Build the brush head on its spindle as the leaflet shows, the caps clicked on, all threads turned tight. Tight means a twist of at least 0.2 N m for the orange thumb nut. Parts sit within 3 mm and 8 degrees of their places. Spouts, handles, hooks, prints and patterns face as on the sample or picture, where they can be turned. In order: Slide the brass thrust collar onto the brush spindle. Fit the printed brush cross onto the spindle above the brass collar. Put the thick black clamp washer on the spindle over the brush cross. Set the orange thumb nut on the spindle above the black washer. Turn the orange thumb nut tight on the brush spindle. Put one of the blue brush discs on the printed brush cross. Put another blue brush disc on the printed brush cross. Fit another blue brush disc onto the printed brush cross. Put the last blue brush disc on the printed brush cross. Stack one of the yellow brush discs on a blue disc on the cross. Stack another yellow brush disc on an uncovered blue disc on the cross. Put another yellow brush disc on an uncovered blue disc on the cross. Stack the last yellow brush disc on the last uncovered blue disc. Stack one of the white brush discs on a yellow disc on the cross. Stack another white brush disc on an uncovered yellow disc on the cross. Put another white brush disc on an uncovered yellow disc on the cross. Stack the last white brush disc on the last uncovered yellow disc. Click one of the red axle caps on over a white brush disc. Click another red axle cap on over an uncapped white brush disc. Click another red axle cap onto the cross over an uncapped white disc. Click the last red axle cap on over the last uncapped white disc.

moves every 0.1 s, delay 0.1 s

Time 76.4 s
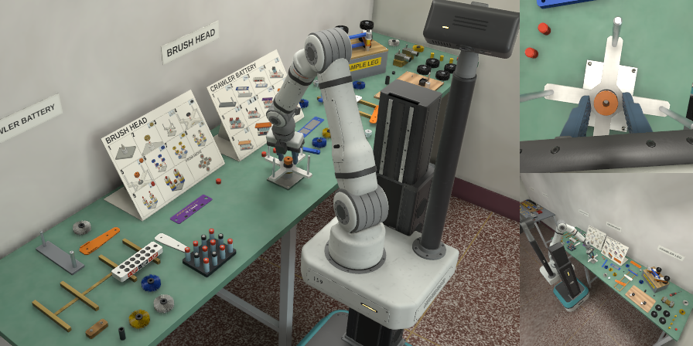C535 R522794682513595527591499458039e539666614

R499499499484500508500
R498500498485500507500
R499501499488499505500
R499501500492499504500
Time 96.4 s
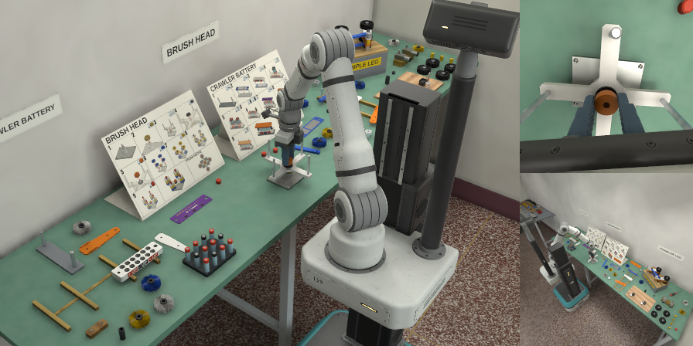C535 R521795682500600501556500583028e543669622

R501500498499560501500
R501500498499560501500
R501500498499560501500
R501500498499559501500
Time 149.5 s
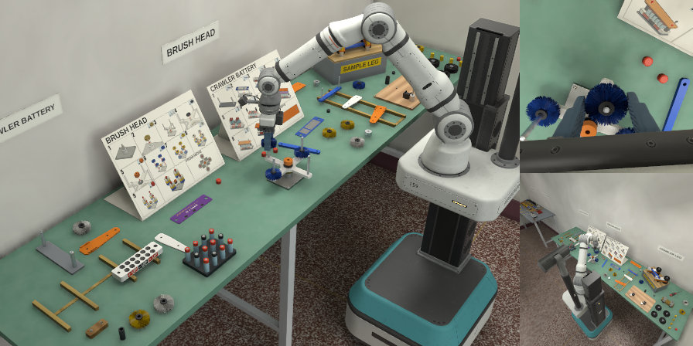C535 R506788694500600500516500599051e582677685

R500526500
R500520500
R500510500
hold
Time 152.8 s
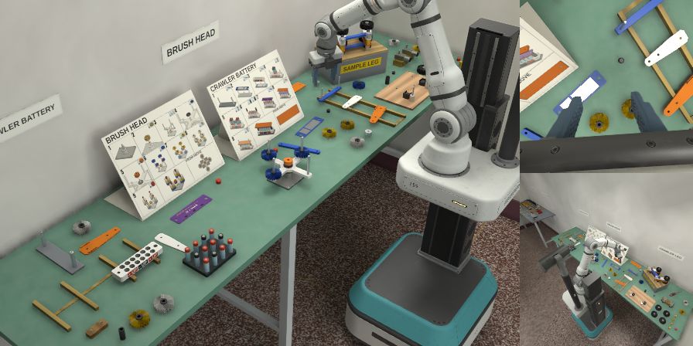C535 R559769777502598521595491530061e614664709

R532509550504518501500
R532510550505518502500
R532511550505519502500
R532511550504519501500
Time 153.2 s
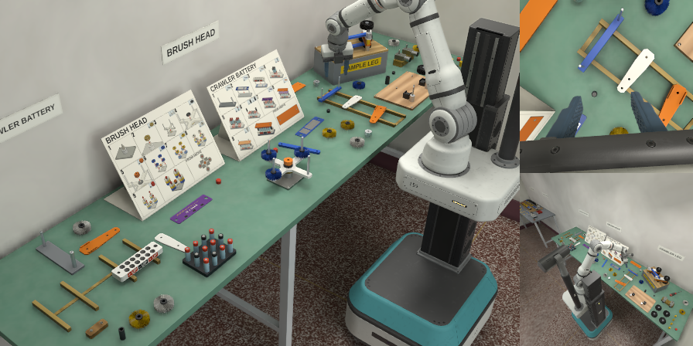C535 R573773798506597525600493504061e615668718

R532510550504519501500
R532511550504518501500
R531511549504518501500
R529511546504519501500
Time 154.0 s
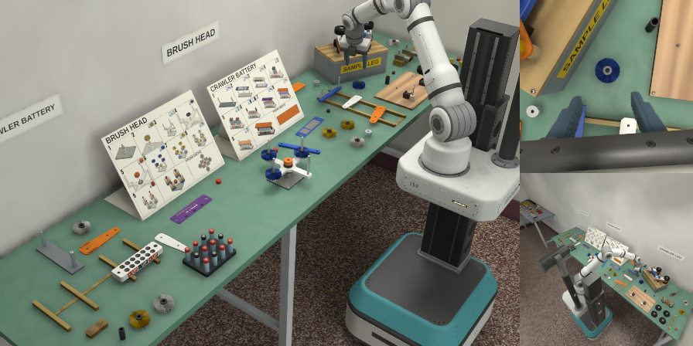C535 R597781834517595528588499452061e619683742

R515536524
R511539517
R505534508
R501520501
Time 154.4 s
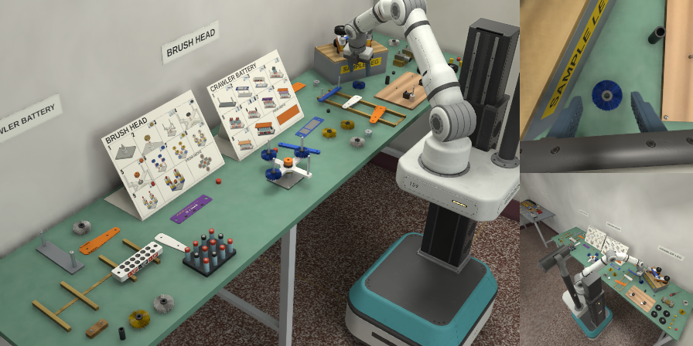C535 R602795842519594528585499447061e619692751

hold
R500500500
hold
R500501500
R500508500
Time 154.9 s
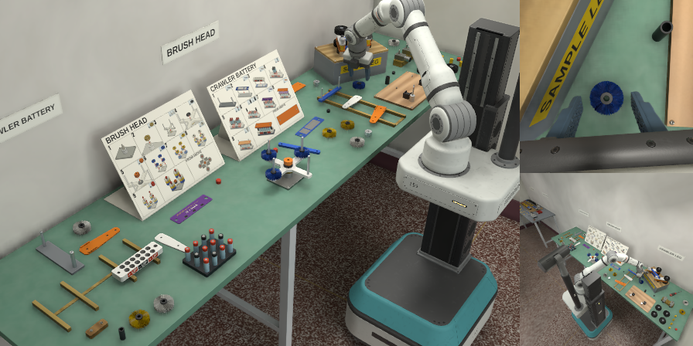C535 R602799842519594529585499447061e619695753

R500516500
R500519500
R500517500
R500514500
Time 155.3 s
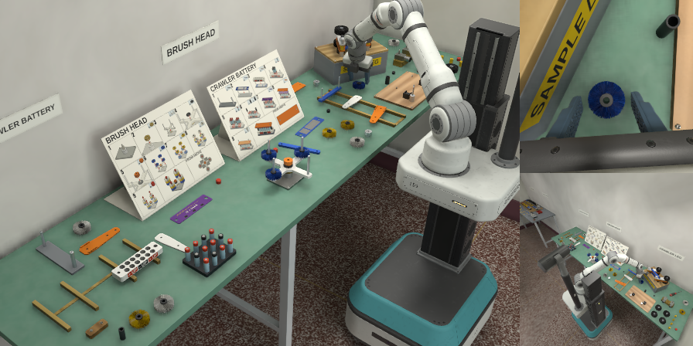C535 R602804843519594529585499447061e618697754

R500513500
R500508500
hold
hold
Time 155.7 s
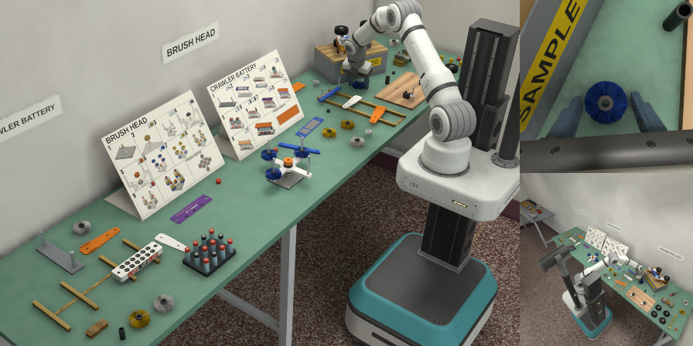C535 R602809843519594529585499447061e617700756

R500500500500500500487
hold
hold
hold
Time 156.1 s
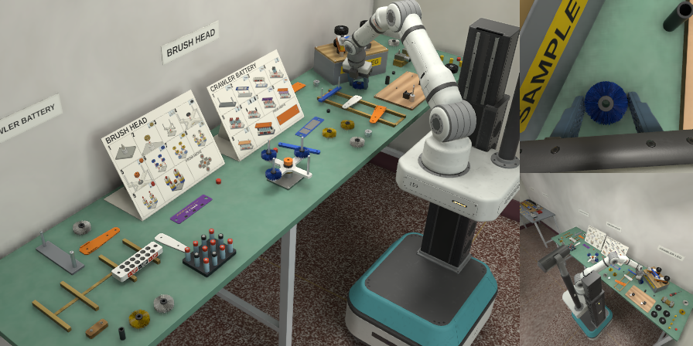C535 R602809843519594529585499447051e617700756

hold
hold
R500499499500500500496
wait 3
R500483500
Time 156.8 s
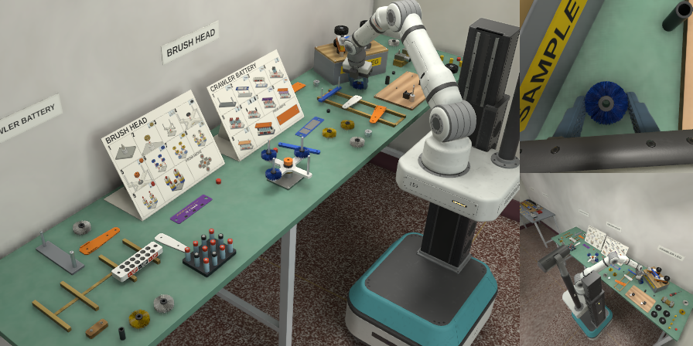C535 R602809843519594529585499447050e618700756

R500465500
R499450500
R499446498
R497444492
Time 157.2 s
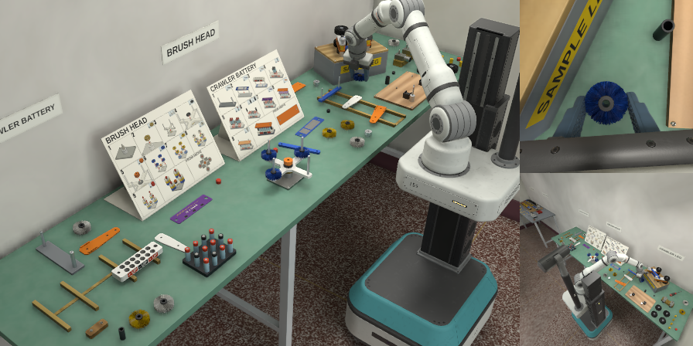C535 R602797842519594529585500447050e619694752

R494447482
R489461469500497500500
R485475460500494500500
R484488455500490500500
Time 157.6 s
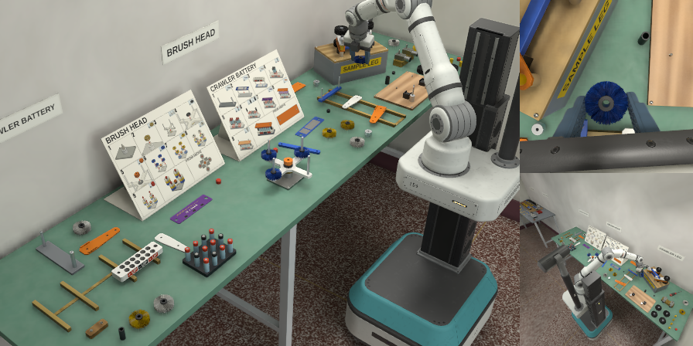C535 R600777836518594529586500448050e621682742

R483495454499487500500
R482499451499487500500
R480500447499489500500
R480500445500489500500
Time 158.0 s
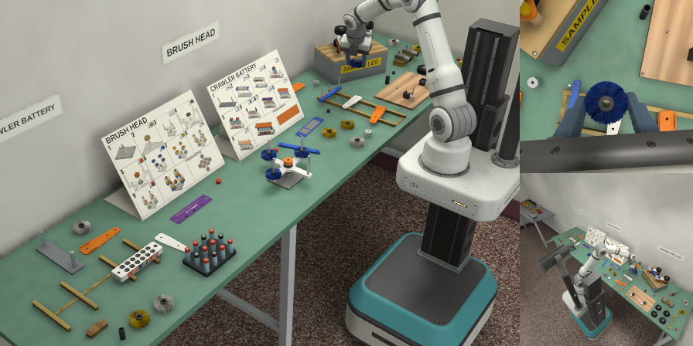C535 R593774817513594532593500463050e621671728

R480500445500489500500
R480500445499489500500
R480500444499490500500
R480500445499490500500
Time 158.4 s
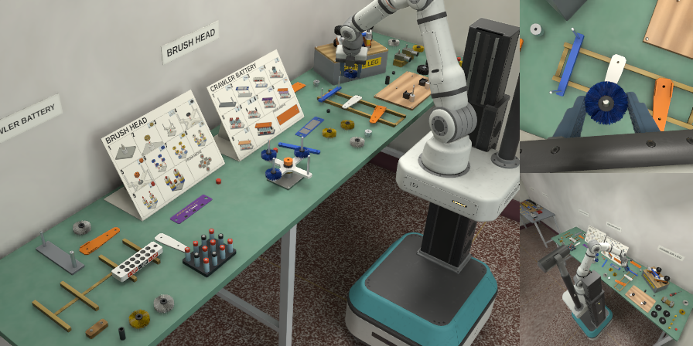C535 R584774794508594534597499478050e621664714

R480499445500489500500
R480500445500489500500
R480500444499489500500
R480500444499489501500
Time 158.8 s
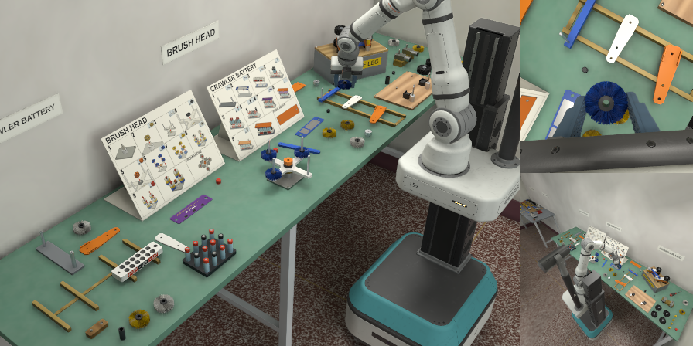C535 R576774772503594535600499493050e623659701

R479500445499489501500
R480500445499489500500
R479500445499490500500
R480500444499490500500
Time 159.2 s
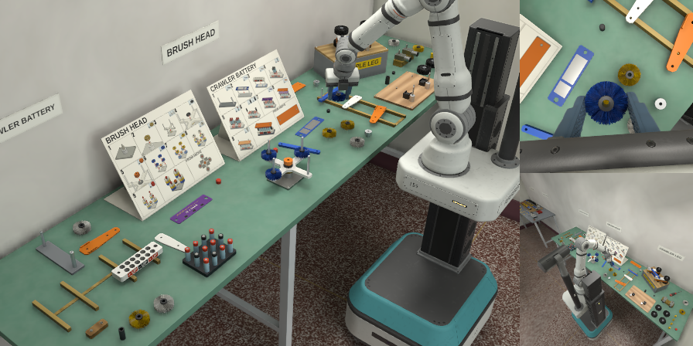C535 R567774749498594535600500508050e625657691

R479500444500489500500
R479500444500489500500
R479500444499489500500
R480500444499489500500
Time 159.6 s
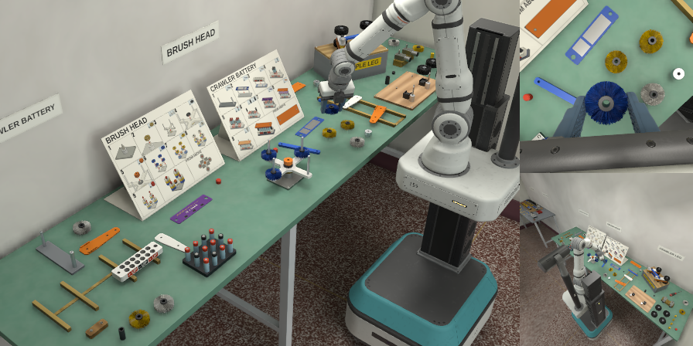C535 R559774727493594535597499523050e626656684

R479500445499489500500
R479500444499489500500
R478500444499489500500
R479500444499490500500
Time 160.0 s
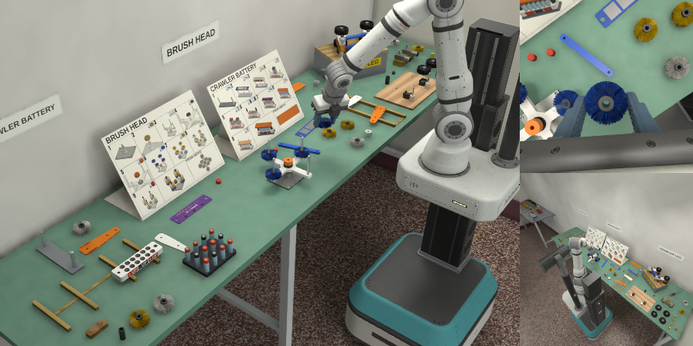C535 R551774704488594533593499538050e625656679

R479500444499490500500
R479500444499489500500
R480501446500489500500
R484506459500492500500
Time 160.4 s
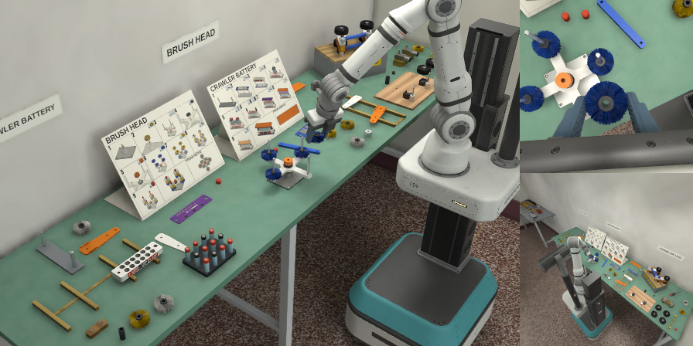C535 R542774682483594530586499551050e620657673

R489511474499495500500
R494509489
hold
R500500500
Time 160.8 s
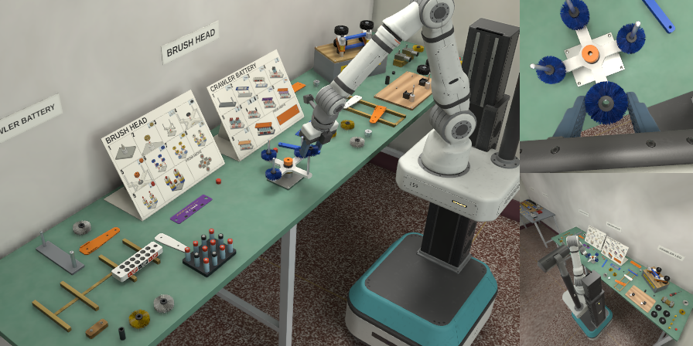C535 R538777670481594528581499558050e614659669

hold
hold
hold
R500504500
R499508500
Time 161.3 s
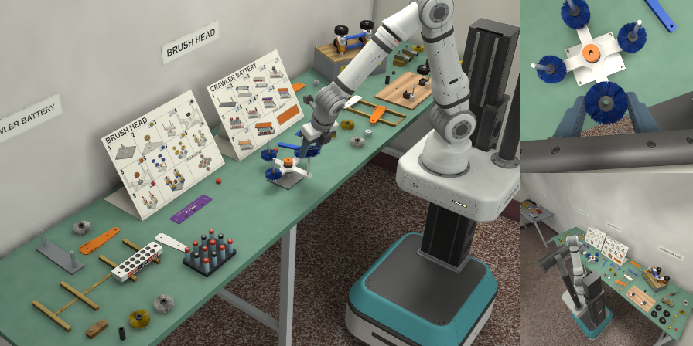C535 R538777670481594528581499558050e614659669

R499509500
R500507500
hold
R500504500500500500500
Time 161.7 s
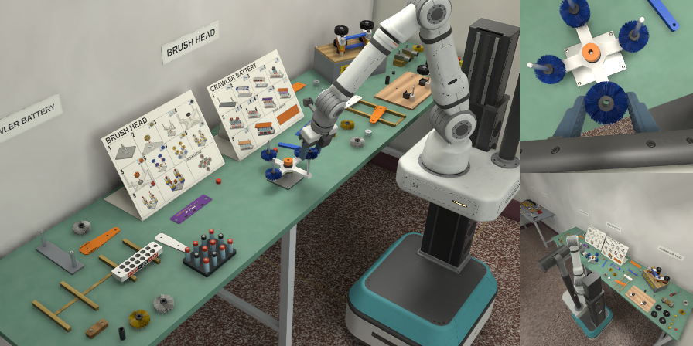C535 R537780670480594528581500558050e612660668

hold
hold
R500501501
R500498501
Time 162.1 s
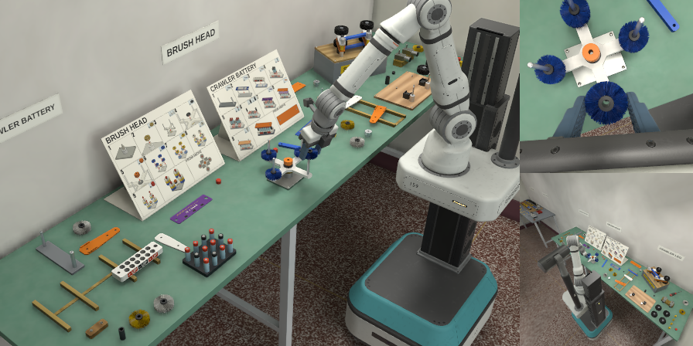C535 R537780670480594529581500558050e612660668

R500497502
R499498501
R499503500
R499506500
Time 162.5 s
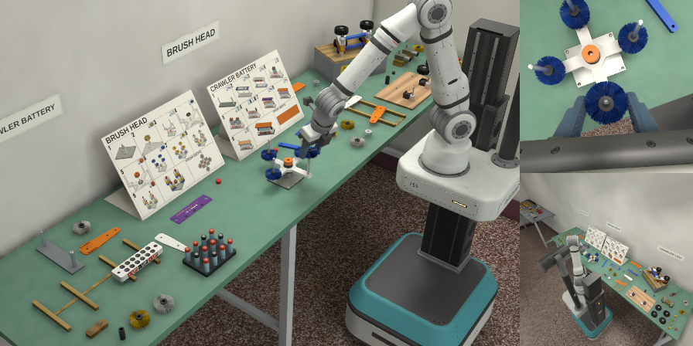C535 R537779670480594528581500558050e613660669

R500505500
hold
hold
hold
R500512500
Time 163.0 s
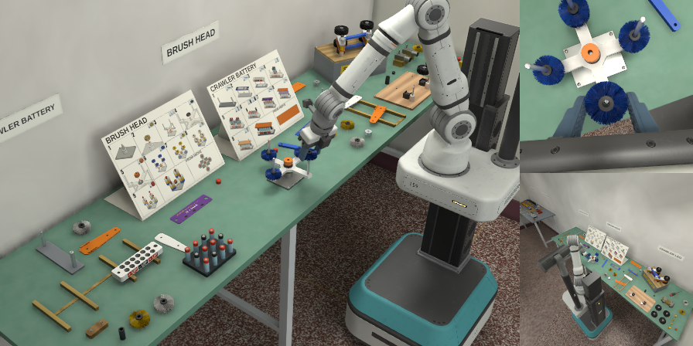C535 R537781670480594528581500558050e611660668

R500524500
R500532500
R500531500
R501526500
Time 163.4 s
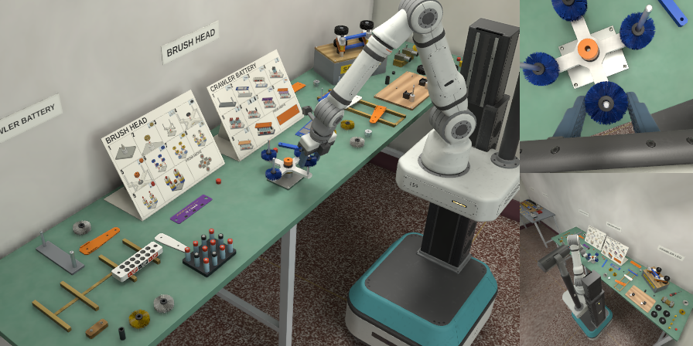C535 R537789670480594528581499558050e606663667

R500520500
R500510500
R500503500
hold
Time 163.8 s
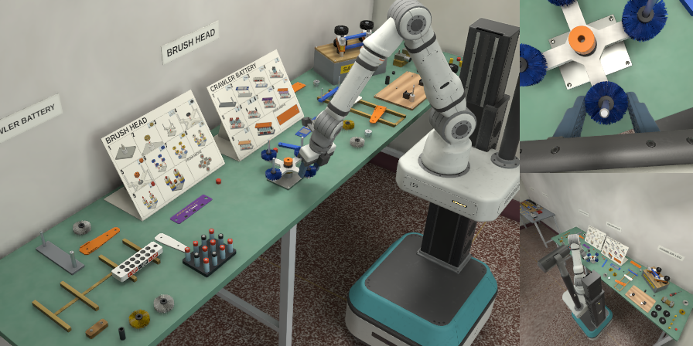C535 R537797670480594529581500558050e599666665

hold
R500500500500500500513
hold
hold
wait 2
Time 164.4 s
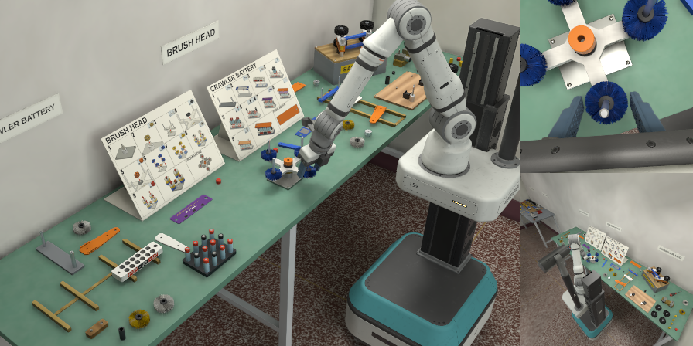C535 R537797670480594528581500558063e599666665

hold
R500497500
R500485500
R500469501
R502456506
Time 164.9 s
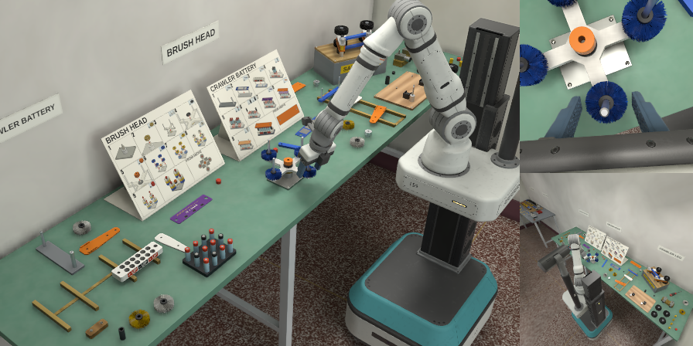C535 R537795670480594528581500558063e601665666

R504451514500500500505
R507454525498499498500
R511461534497498497500
R513471542496497496500
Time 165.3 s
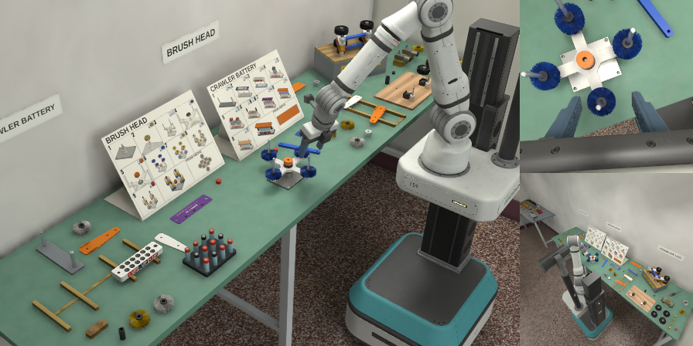C535 R539777675481594527581500559064e616658671

R515479547495496495500
R515485550495496495500
R515489551495496495500
R516493551496496495500
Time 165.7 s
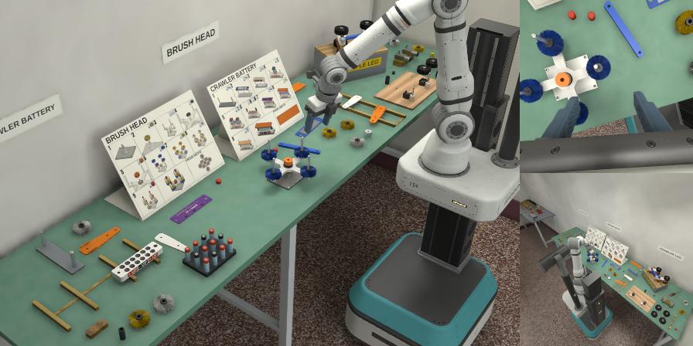C535 R545767693485597519578500563068e627655678

R516497552496496495500
R516502553496496495500
R516506552495496495500
R516510551496496496500
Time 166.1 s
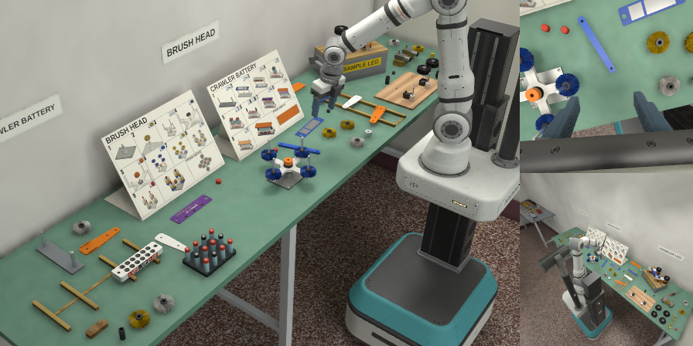C535 R552765714491599511574499567068e629655683

R516514551496496496500
R515519549495496495500
R514525546494496494500
R512532538496497495500
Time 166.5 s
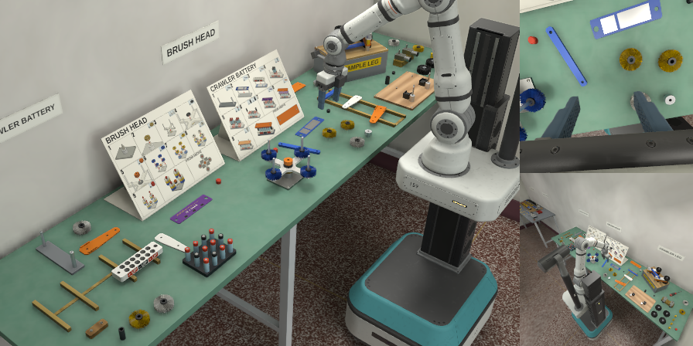C535 R558771735496600503570501571068e623658693

R509539529
R505544518
R503546510
R501541504
